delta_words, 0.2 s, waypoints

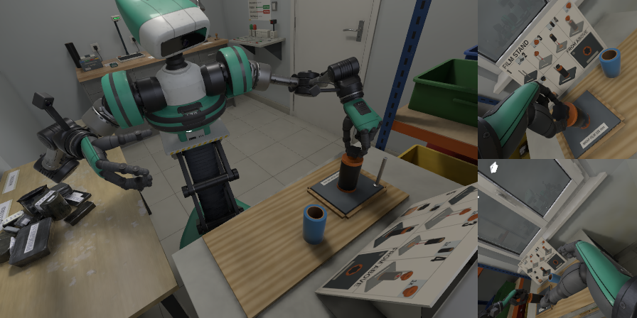R -227 247 384, 97 12 20, 17 24 -96, 96, tips 15 -12 123, 21 106 124, 4 106 125, -13 107 122, -28 104 102. L 282 413 540, 0 100 1, -36 -1 93, 21, tips 15 -23 124, 15 -73 125, 6 -45 63, -10 -43 56, -22 -42 51. Camera 591, -8 60 80, 99 13 0

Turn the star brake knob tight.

R near 1 L down 1 near 1 cw 10 close 15t502476493i503523494m500501501r500500500l500500500
